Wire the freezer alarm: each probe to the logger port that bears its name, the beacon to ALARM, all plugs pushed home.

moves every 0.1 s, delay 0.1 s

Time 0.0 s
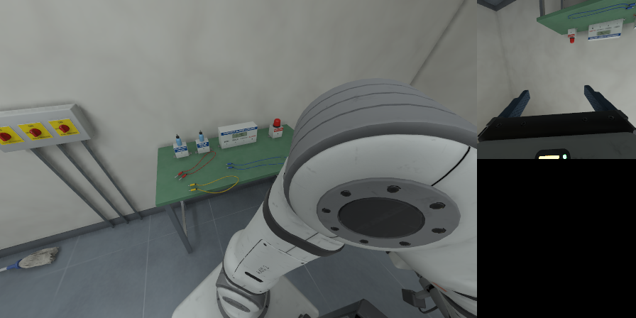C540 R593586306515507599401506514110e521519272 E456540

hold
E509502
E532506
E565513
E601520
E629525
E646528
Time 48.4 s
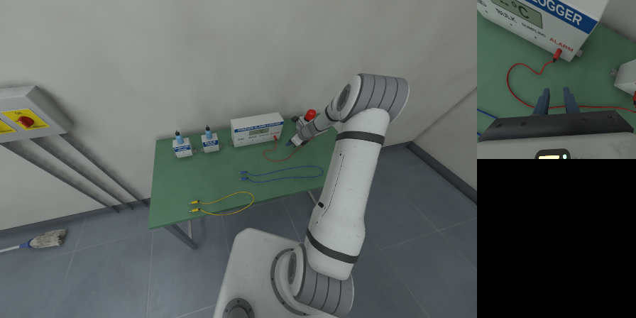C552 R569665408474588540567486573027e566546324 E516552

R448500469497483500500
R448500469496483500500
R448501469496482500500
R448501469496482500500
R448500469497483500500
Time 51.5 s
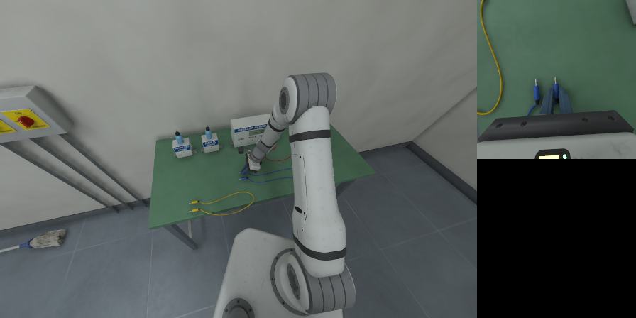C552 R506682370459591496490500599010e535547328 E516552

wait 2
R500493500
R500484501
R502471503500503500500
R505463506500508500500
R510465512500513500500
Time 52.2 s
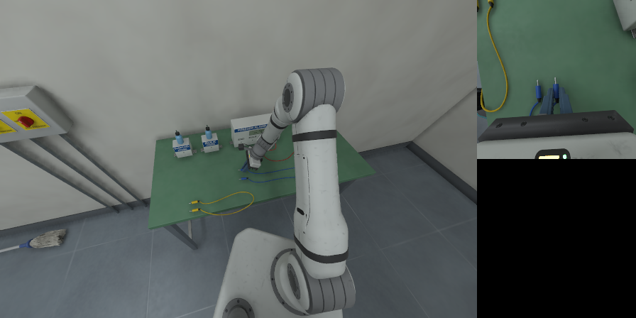C552 R507672371459591499495499600010e536541322 E516552

R514474516501517499500
R517485520501519499500
R518492521501520499500
R519496521501519500500
R519497521501519500500
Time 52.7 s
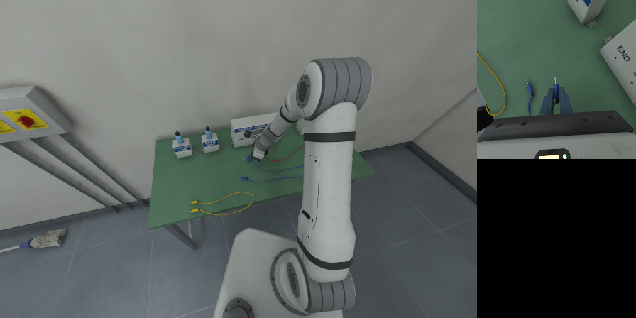C552 R515664380462592512526498597010e540537318 E516552

R519497521501519500500
R519498521501520499500
R519497521501520499500
R519497521501519499500
R519497521501519499500
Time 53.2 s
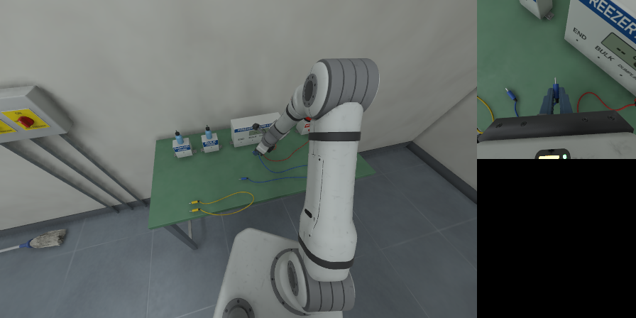C552 R523663390468592524554496584010e543537318 E516552

R519497520501519499500
R519497520501520500500
R520496520501519500500
R520497520501519500500
R519498521501519499500
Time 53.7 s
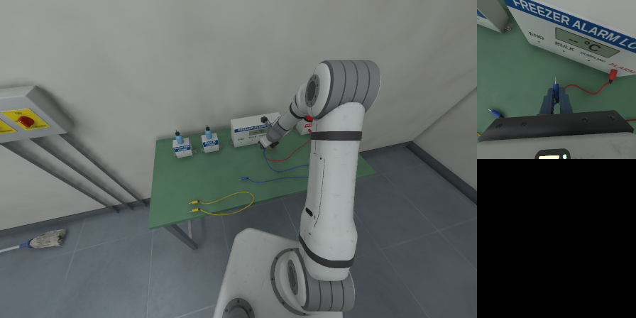C552 R533662400478591534578495562010e545538320 E516552

R517505523501520499500
R515513526501519499500
R511523527501518500500
R506527526501517500500
R502524519500512500500
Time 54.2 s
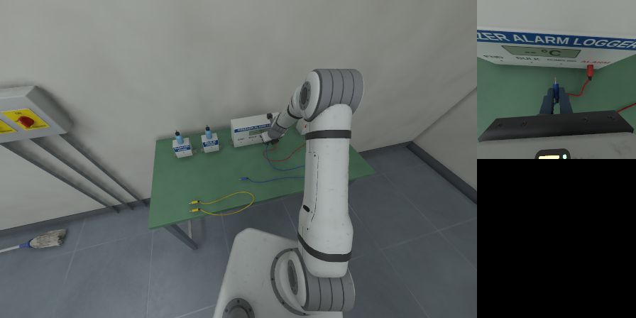C552 R541669414493591541595494531010e545547328 E516552

R499515511500507500500
R500507504
R500502501
hold
hold
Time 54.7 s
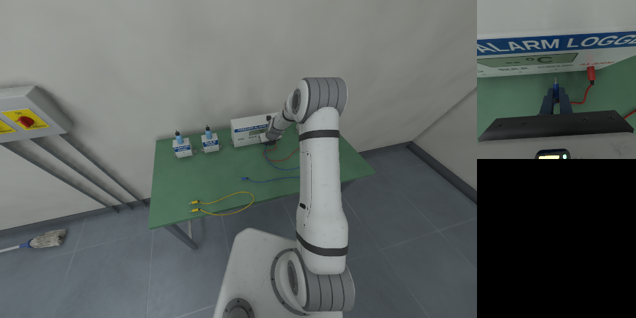C552 R541673417495591541597494525010e544551332 E516552

hold
R500499503
R500499507
R500499509
R499500508
R499499508
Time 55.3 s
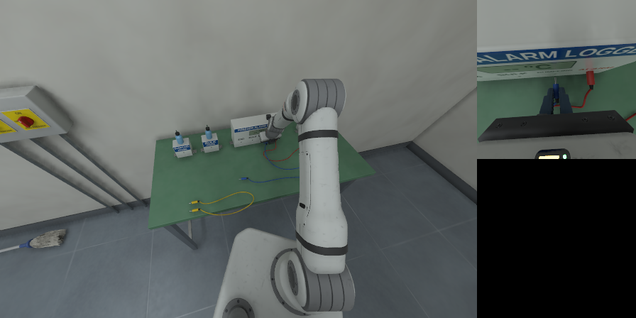C552 R541673419495591541597494525010e544552333 E516552

R498500508
R497500510
R497500512
R497500515
R496500516
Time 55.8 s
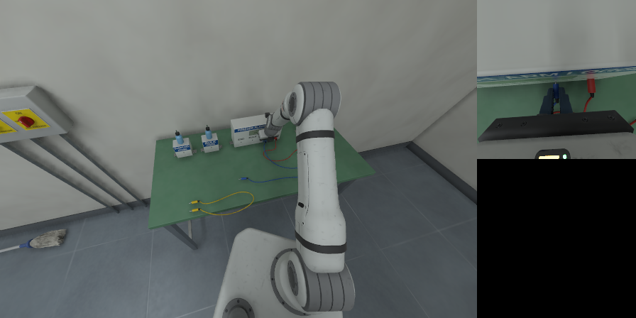C551 R540673424495592540597494525010e543555335 E516552

hold
R497500511
R497500511503500500500
hold
hold
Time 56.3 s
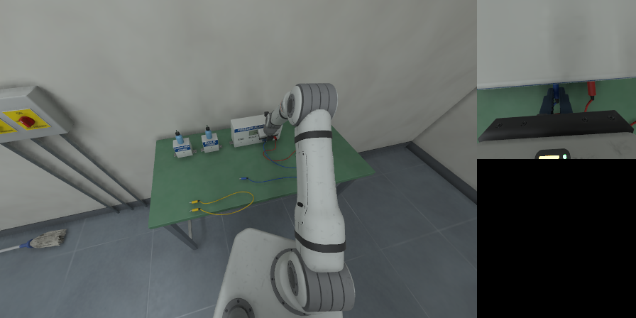C551 R539673425496592538597494525010e543556336 E516552

hold
R499500507
R500500502
R500500500
R501500499
R501500498501500500500
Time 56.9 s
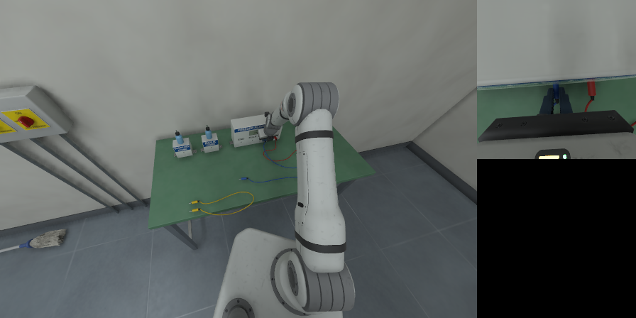C552 R540673424496591540597493525010e543555335 E516552

hold
hold
R501500499500500500510
R500500499
hold
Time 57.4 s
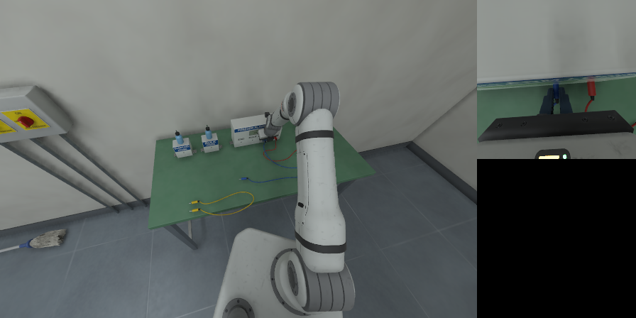C552 R540673424496591542596493525016e543555335 E516552

hold
R500499500
hold
hold
R500500500
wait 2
R501493496500500500503
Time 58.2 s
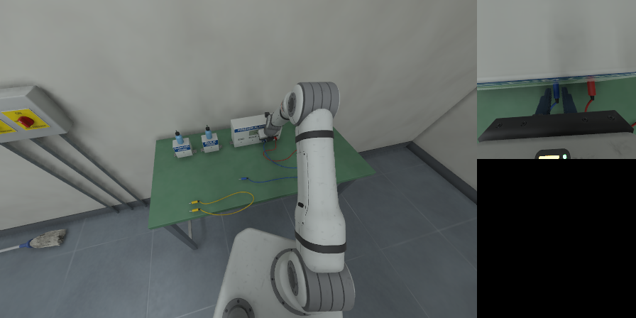C552 R540673424496591541597493525020e543555335 E516552

R501486491500500500507
R499478483500497500500
R496476476499492500500
R492480472499487500500
R487488470499483500500
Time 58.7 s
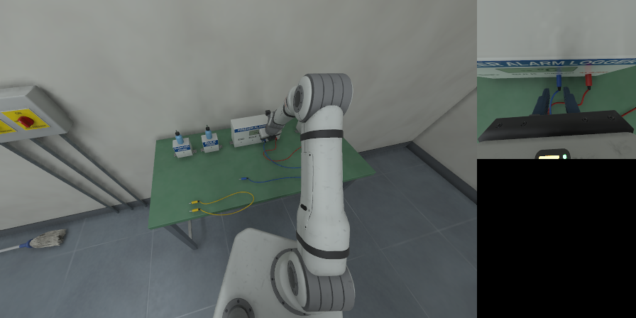C552 R539665417493591541595493532027e543548329 E516552

R484497469498481500500
R482500470498480499500
R482501470498480499500
R482502470499480500500
R482502470499480500500
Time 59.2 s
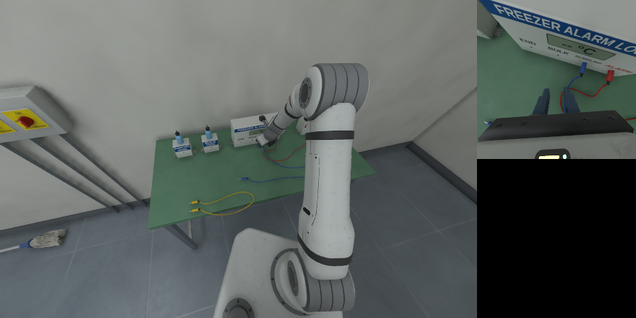C552 R530664400480592533577494563027e543539321 E516552

R482502470499480500500
R482501470498480500500
R482501470498480500500
R483501470498480500500
R483502469499480500500
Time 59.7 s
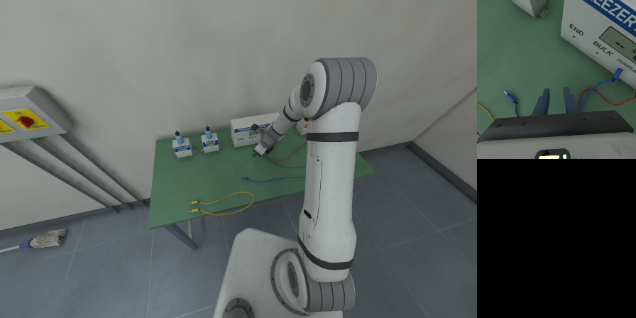C552 R521665387471593524554495584027e541537318 E516552

R483501469499481500500
R482501469499481500500
R483502469498481500500
R483502470498480500500
R484504471498480500500
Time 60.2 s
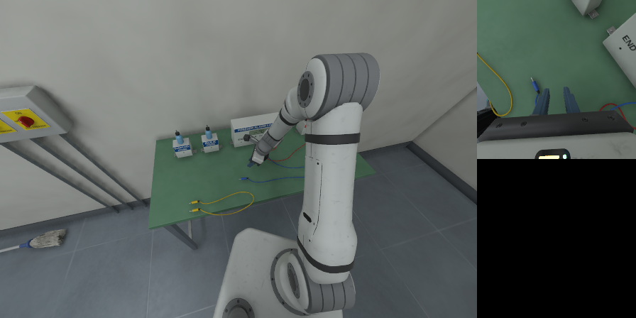C552 R513665371465593511524497597027e539534314 E516552

R485507473499481500500
R489515477499482500500
R492521484499483500500
R496520491499488500500
R498514496499493500500
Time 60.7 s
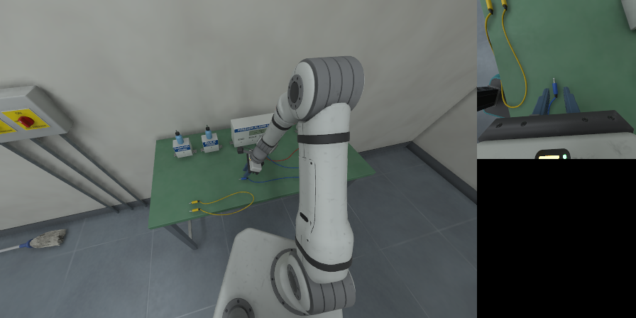C552 R507673360464593497491499600027e535537318 E516552

R500506499
hold
hold
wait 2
R500507500500501500500
R500514499
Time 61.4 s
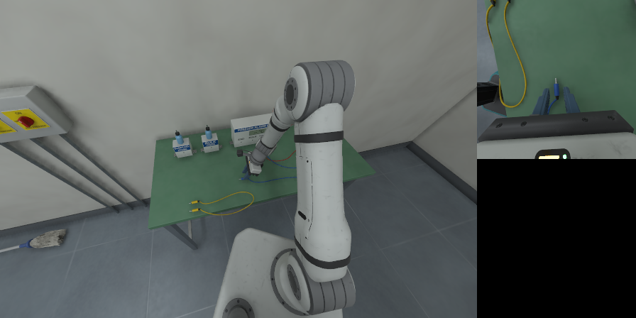C552 R507675360464593496489500599027e534539320 E516552

R500518499500501500500
R500516499
R500512500
R500507500
hold
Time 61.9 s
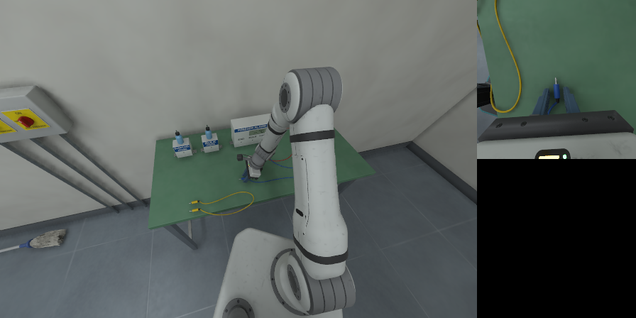C552 R507682360464593497490500599027e534543324 E516552

R500501499500500500473
hold
hold
hold
hold
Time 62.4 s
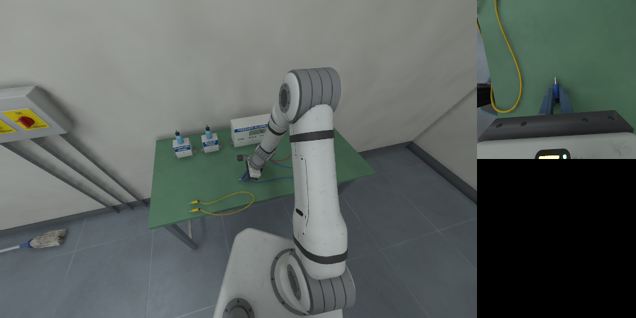C552 R507682360464593496490500599011e534543324 E516552

hold
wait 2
R500493501
R499483501500501500500
R494467502500504500500
R487457503500508500500
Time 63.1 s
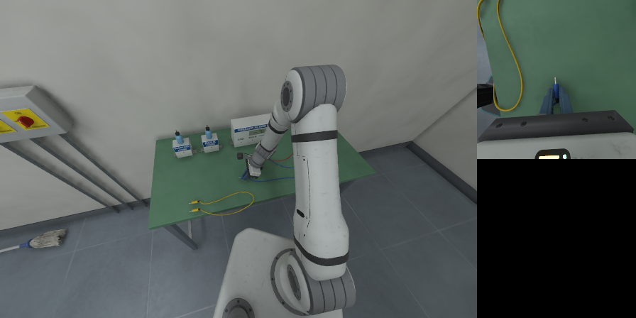C552 R507678360464593497491500600011e534541322 E516552

R475455506499513501500
R465462508498517502500
R458473510498518502500
R456483510498519501500
R456492510498519501500
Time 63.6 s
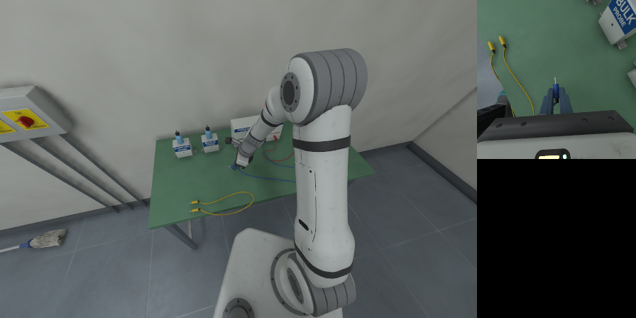C552 R492660363463593504516502599011e530531309 E516552

R456497510498520502500
R457500510499520502500
R457500510499520502500
R457500510499519502500
R457500510498519502500
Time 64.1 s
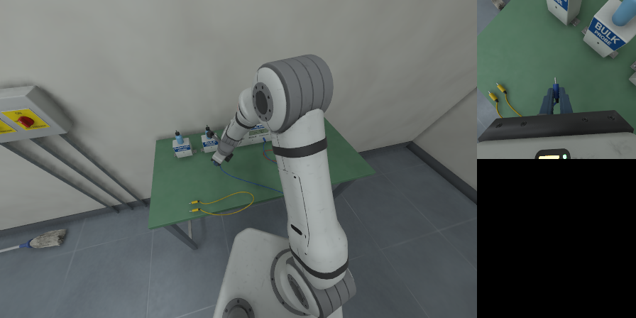C552 R470659369464592514548505588011e519533308 E516552

R457500510498519502500
R456499510498520501500
R456500510498520501500
R457500510499520502500
R458500510499520502500
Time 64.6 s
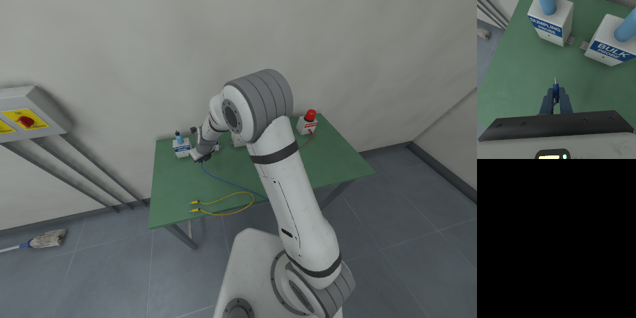C552 R449659374469592522574508567011e506539308 E516552

R457502510498520502500
R457510514498519502500
R460520518498519502500
R468528522498519501500
R476531521499518501500
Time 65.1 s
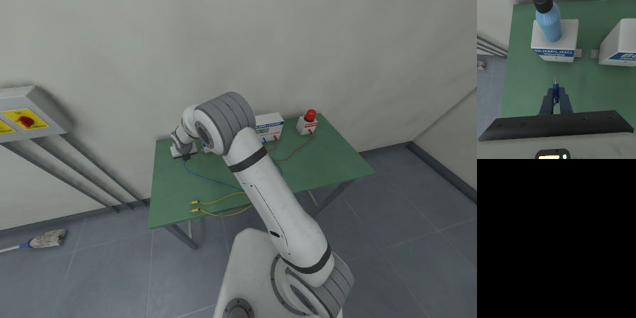C552 R428664381475592529591512539011e492550311 E516552

R486526516500512501500
R494517510500507501500
R499506505
hold
R500500500
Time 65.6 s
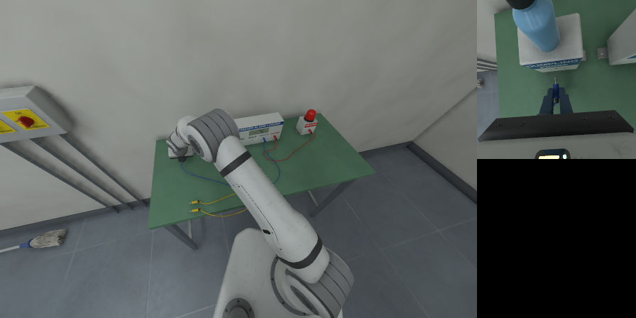C552 R423673387479592532596513525011e485562316 E516552

hold
hold
R500499500
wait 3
R500499504
R500499508
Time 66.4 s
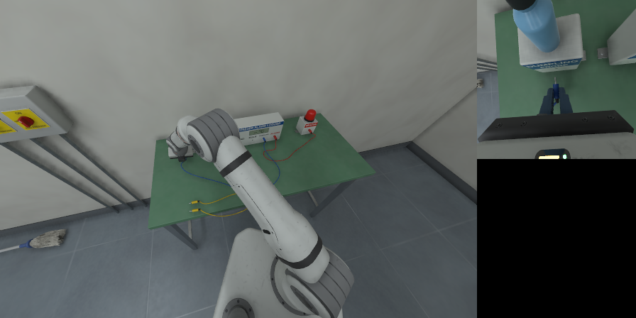C552 R423673387479592532596513525011e485562316 E516552

R500500510
R500500510
R499500509
R498500508
R497500510
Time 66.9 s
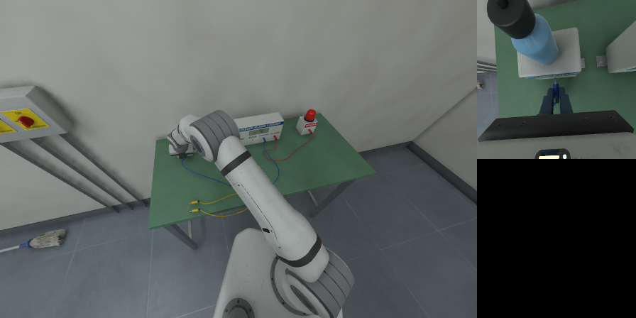C552 R423673392479593532596513525011e485565318 E516552

R497500512
R496500515
R496500516501500501500
R496500516
hold
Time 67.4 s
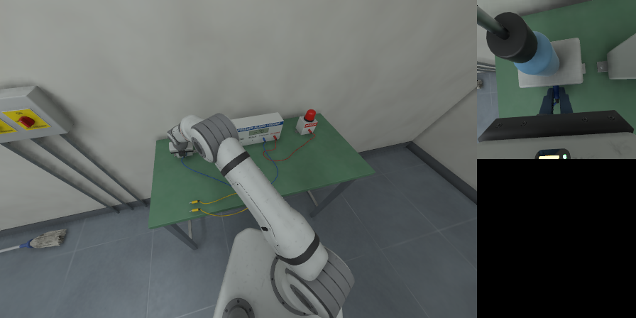C551 R422673396480593530596512524011e484568321 E516552

hold
R498500507
R499500503
R500500500
R500499499
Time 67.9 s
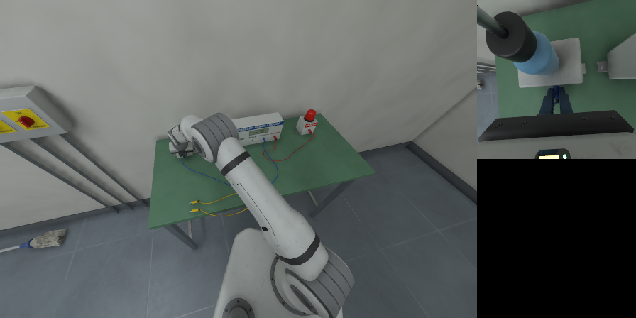C552 R422673395479593531596513525011e485567320 E516552

hold
R500499499
hold
hold
R500499499500500500510
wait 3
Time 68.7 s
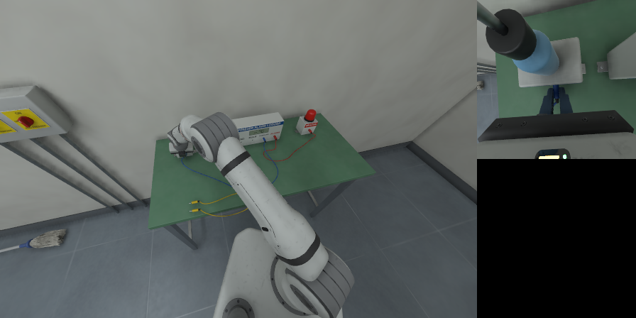C552 R422673395479593532596513524013e485567319 E516552

hold
hold
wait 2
R502494497500500500503
R504486493500499500506
R507478485501496500500
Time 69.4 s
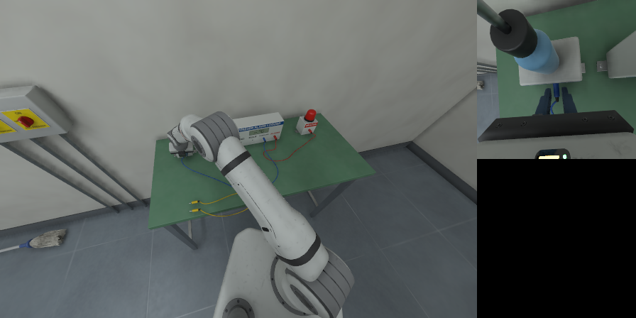C552 R422672394479593532596513525021e485566319 E516552

R509475478501492500500
R511481472501486499500
R512488469501481499500
R512497468502479499500
R512499468502479499500
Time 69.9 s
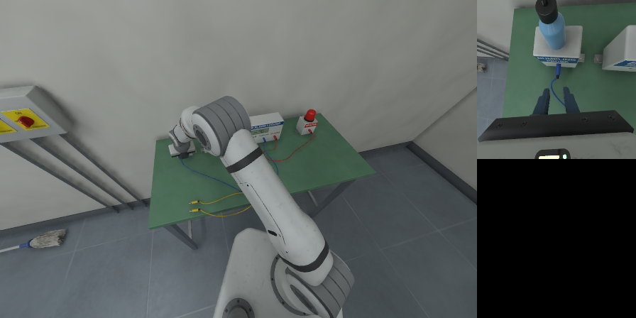C552 R427663382473592529589512545027e491553312 E516552

R511501468502479499500
R511501468501479498500
R512502468501479498500
R512501468502479498500
R512501468502478499500
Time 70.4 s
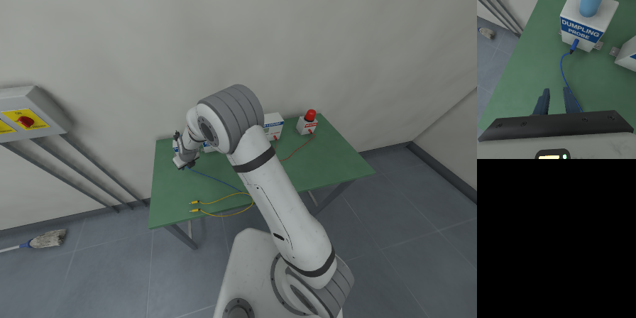C552 R433664366466592520567508573027e495544307 E516552

R512501467502478499500
R512502467501478499500
R512502467501479499500
R512502468501479499500
R512501468502478498500
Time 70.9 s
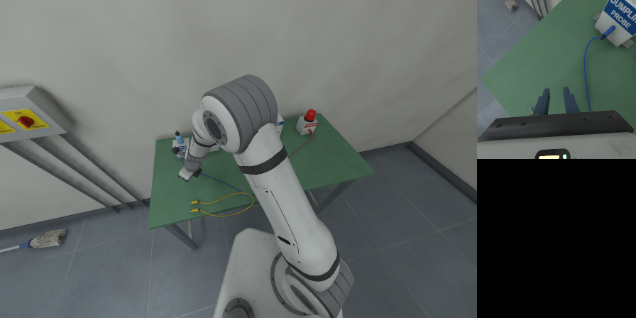C552 R439665349462592510537505593027e499539302 E516552

R512501467502478498500
R512502467502478499500
R512504469501479499500
R512508472501479499500
R509515477501480499500
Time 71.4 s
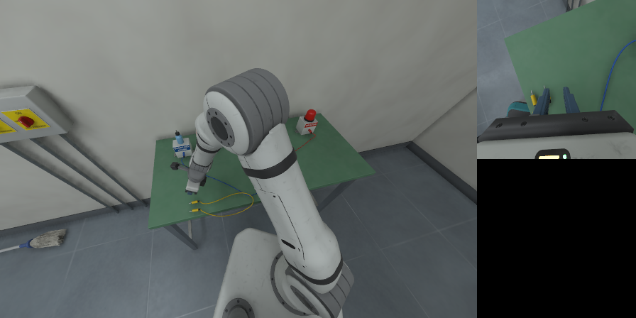C552 R445666333462593499500502600027e501535298 E516552

R507521483502482499500
R504520490501487499500
R502514496501492499500
R500507499
hold
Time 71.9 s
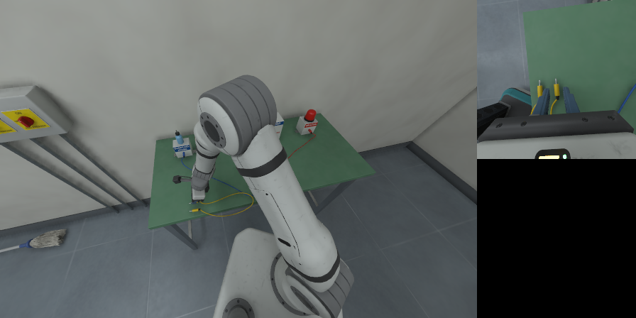C552 R447674327465593492477500597027e498538301 E516552

hold
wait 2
R500507500
R501514500
R501518500
R500516500
